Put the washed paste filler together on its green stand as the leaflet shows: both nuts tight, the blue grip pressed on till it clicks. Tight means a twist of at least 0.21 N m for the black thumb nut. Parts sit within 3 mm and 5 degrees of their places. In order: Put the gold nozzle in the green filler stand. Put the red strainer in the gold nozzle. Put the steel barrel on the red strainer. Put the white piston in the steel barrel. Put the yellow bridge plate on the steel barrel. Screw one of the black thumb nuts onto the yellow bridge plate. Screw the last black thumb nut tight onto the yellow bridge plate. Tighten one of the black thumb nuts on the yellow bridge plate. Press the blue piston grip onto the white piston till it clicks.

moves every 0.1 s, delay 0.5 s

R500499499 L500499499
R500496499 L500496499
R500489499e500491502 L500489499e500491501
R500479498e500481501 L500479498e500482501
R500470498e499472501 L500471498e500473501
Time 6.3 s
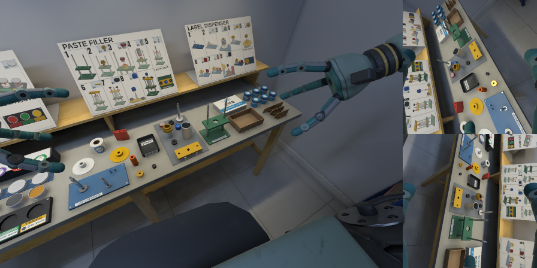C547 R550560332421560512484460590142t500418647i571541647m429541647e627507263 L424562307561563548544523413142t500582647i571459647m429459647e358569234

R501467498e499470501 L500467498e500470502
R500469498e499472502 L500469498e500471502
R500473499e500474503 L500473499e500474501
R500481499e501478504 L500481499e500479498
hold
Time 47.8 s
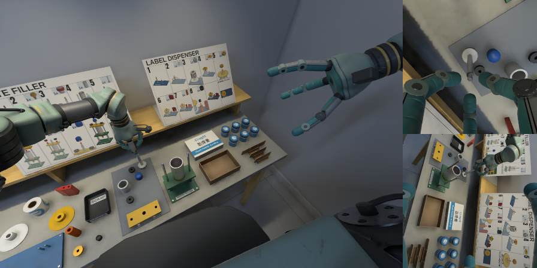C547 R550559331421560512484460590142t500418647i571541647m429541647e626507262 L428639357500600500547500412027t500522647i519489646m481489646e401558295

L499515498t500491496i490506495m510506495
Lt500498499i498501499m502501499
Lt500493498i492504497m508504497
Lt500502502i503498503m497498503
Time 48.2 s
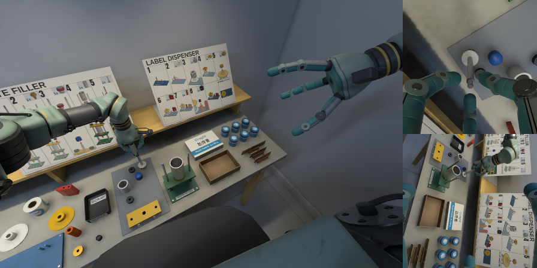C547 R550559332421560512484460590142t500418647i571541647m429541647e626507262 L428644357500600500547500412027t500522647i519489646m481489646e402561296

Lt500499500i499501500m502501500
Lt500495497i493504496m508505496
Lt500487493i484509490m517510490
L500495498t500486493i483510490m517510489
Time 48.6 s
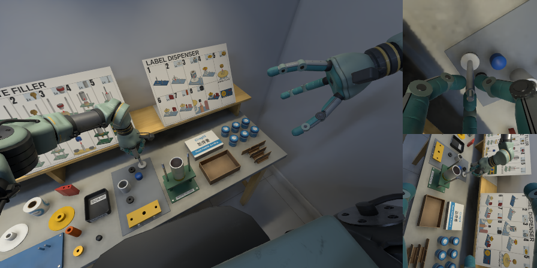C547 R550559331421560512484460590142t500418647i571541647m429541647e626507262 L428649357500600500547500412014t500515645i513493644m487493644e403565296

L500490499t500488494i485508491m515509490
L499483499
L499480498
L499483498
hold
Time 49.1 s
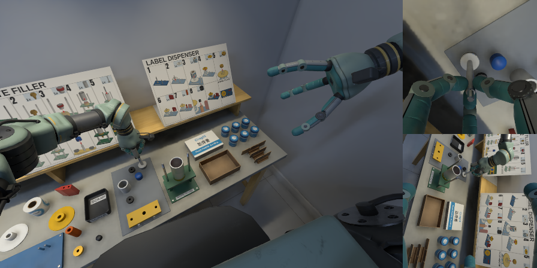C547 R550559331421560512484460590142t500418647i571541647m429541647e626507262 L428650357500600500547500412007t500512644i510495643m491495644e403565296

hold
hold
L505486497
L512473495
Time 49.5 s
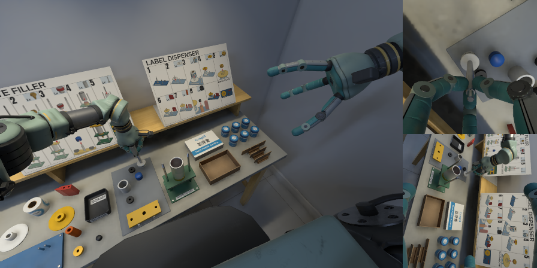C547 R550559331421560512484460590142t500418647i571541647m429541647e626507261 L428645357500600500547500412006t500512644i509495643m491495644e402562295

L521458491
L528450487
L533445484
L536444483500500499500
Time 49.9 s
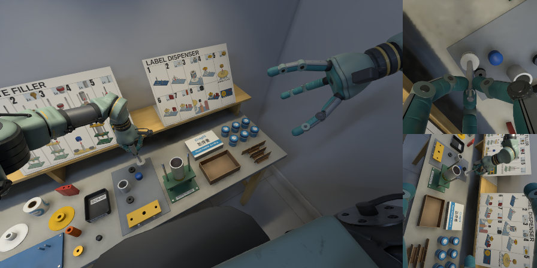C547 R550559331421560512484460590142t500418647i571541647m429541647e626507261 L428644357500600500547500412006t500512644i509495643m491495644e401561295

L539446481
L541448479
L543451476
L545454474
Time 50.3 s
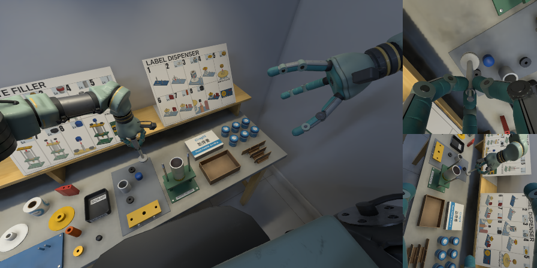C547 R550559331421560512484460590142t500418647i571541647m429541647e626507261 L435630354500600500547501412006t500512644i509495643m491495644e401553295

L549460472
L550466470
L548478469
L542489471
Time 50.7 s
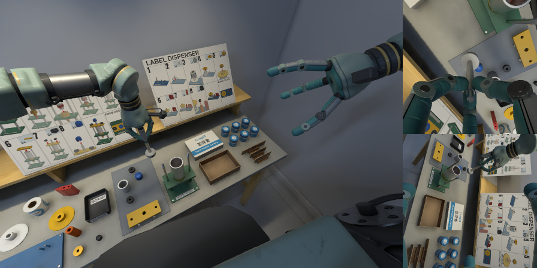C547 R550559331421560512484460590142t500418647i571541647m429541647e626507262 L449612348500600501547500412006t500512644i509495643m491495644e403540295

L530503478
L517511486i486509491e510512507
L507511493
hold
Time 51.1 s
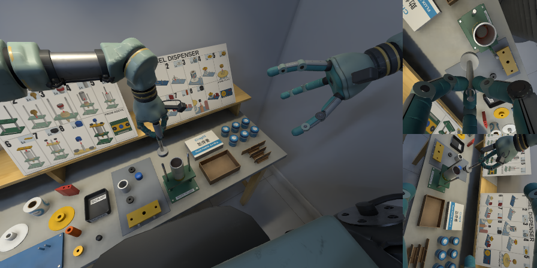C547 R550559332421560512484460590142t500418647i571541647m429541647e626507262 L466599339500600501547500412006t500512644i509495643m491495644e409530296

hold
hold
hold
L499499498
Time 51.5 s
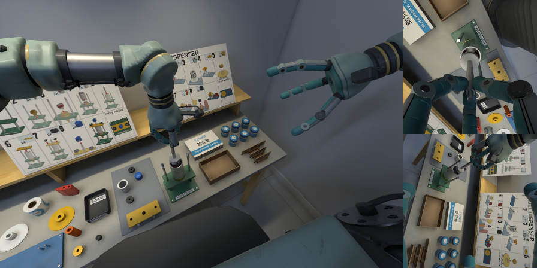C547 R550559332421560512484460590142t500418647i571541647m429541647e626507262 L476600332500600500547500412006t500512644i509495643m491495644e414529298

L499501498
L499502498
L500504498
L500504498
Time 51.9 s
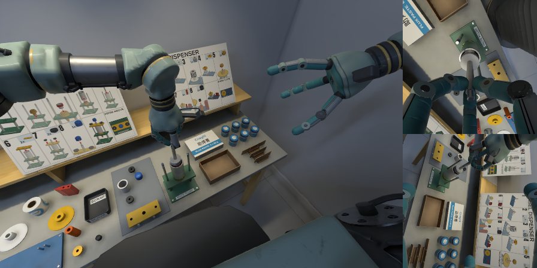C547 R550558331421560512484460590142t500418647i571541647m429541647e626507261 L476600332500600500547500412006t500512644i509495643m491495644e415530298

L500505498
L499505499
L499506499
L499506499
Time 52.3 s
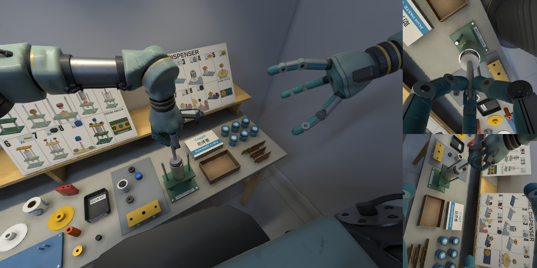C547 R550559332421560512484460590142t500418647i571541647m429541647e626507262 L476601332500600500547500412006t500512644i509495643m491495644e414531299

L499506498
L500505498
L500505498
L500505498
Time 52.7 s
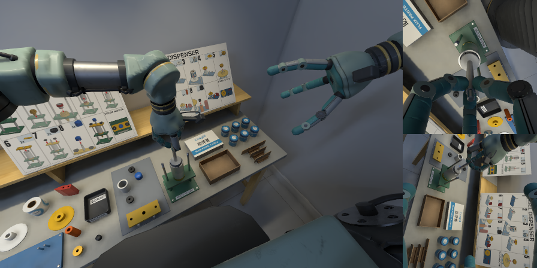C547 R550559332421560512484460590142t500418647i571541647m429541647e626507262 L476603332500600500547500412006t500512644i509495643m491495644e414532299

L499506498
L499506498
L499505499
L499505499
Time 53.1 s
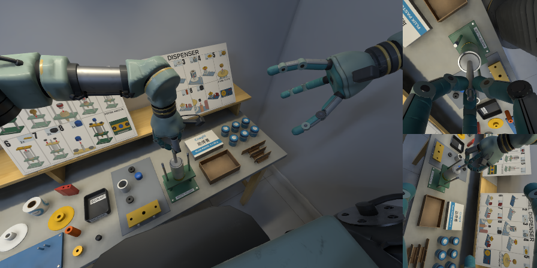C547 R550559332421560512484460590142t500418647i571541647m429541647e626507262 L476606332500600500547500412006t500512644i509495643m491495644e414534299

L499505499
L500506498
L500505498
L499505498
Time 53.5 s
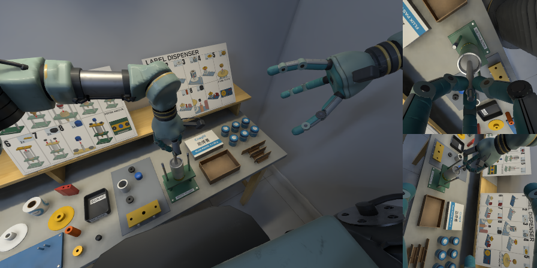C547 R550559332421560512484460590142t500418647i571541647m429541647e626507262 L476608332500600500547500412006t500512644i509495643m491495644e414536300

L499505498
L499506498t500488494m514509491
L499506498
L500506499
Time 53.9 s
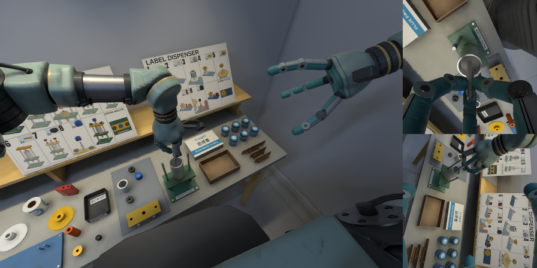C547 R550559332421560512484460590142t500418647i571541647m429541647e626507262 L476611332500600500547500412006t500512644i509495643m491495644e415537300

L500505499
L500505499
L499505498
L499505498
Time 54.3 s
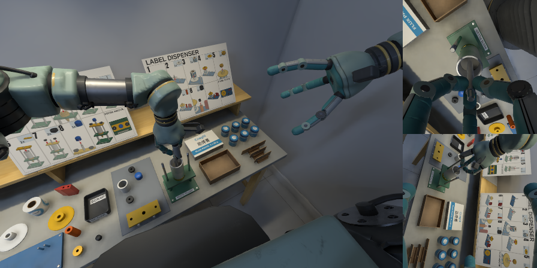C547 R550559332421560512484460590142t500418647i571541647m429541647e626507262 L476613332500600500547500412006t500512644i509495643m491495644e414539300

L499505498
L499505499
hold
L499498498
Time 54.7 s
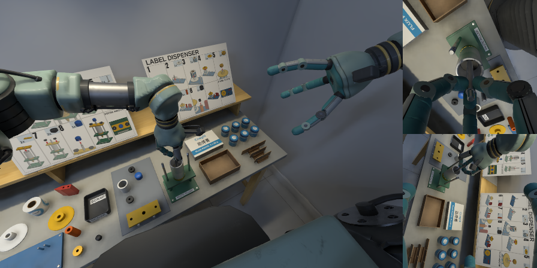C547 R550559332421560512484460590142t500418647i571541647m429541647e626507262 L476616332500600500547500412006t500512644i509495643m491495644e415540301

hold
hold
hold
hold
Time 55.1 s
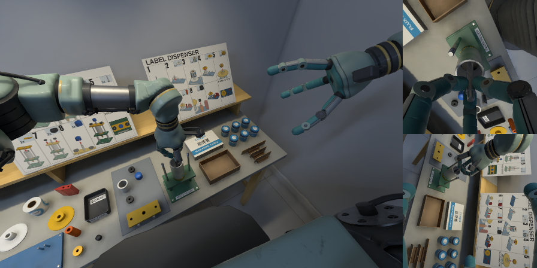C547 R550559332421560512484460590142t500418647i571541647m429541647e626507262 L476618332501600500547500412006t500512644i509495643m491495644e415542301

hold
Lt500491495i489507493m511507493
Lt500497499i496502498m504502498
Lt500501500i501500500m499500500
Lt500502500i502499500m498499500
Lt500502500
hold
L500497499
L500486498
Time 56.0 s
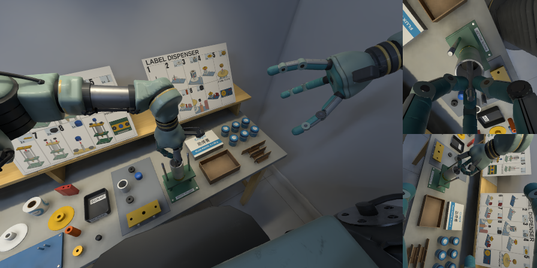C547 R550559332421560512484460590142t500418647i571541647m429541647e626507262 L476617332500600500547500412008t500513645i510495644m490494644e415542301

L499473498501499500500
L496461494504496500500
L493456489508492499500t500504500i504498500m496498500
L484463478511487498500t500514501i513492502m487492502
L475475469513484497500t500523502i521488503m479488503
L468493462513483496500t500528501i526485502m474485502
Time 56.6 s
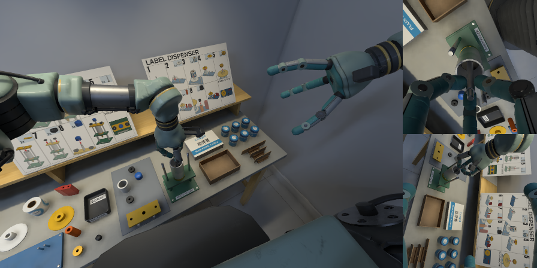C547 R550559332421560512484460590142t500418647i571541647m429541647e626507262 L476616332500600500547500412012t500515645i512494644m488493644e415541301

L466507460513482494500t500522501i521487501m479488501
L466521460512482494500t500514500i514492500m486492500
L467530462511481493500i507496500
L470538465509480493500e465540481
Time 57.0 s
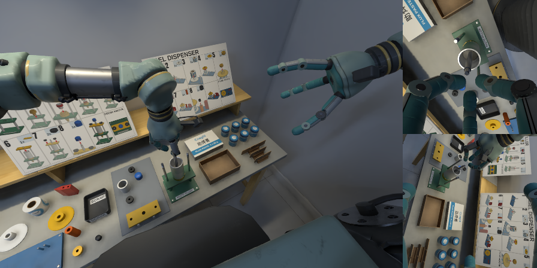C547 R550559331421560512484460590142t500418647i571541647m429541647e625507261 L474603329501600508554506416020t500519645i515492644m485492644e410532297

L472545468506480493500
L474550472500479493500
L476553476495480494500
L480554481490480495500
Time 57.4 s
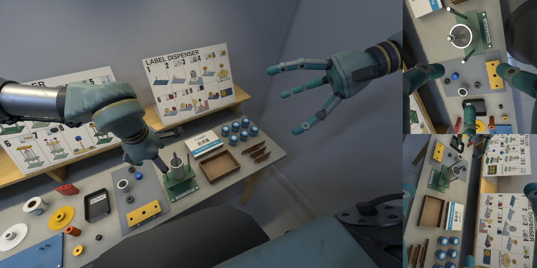C547 R550558332421560512484460590142t500418647i571541647m429541647e626507262 L463604317503597524571515431078t500548647i540477646m460477647e394533288

L483554484488481497500
L487553488487481498500
L489551491486482499500
L492549494486483499500
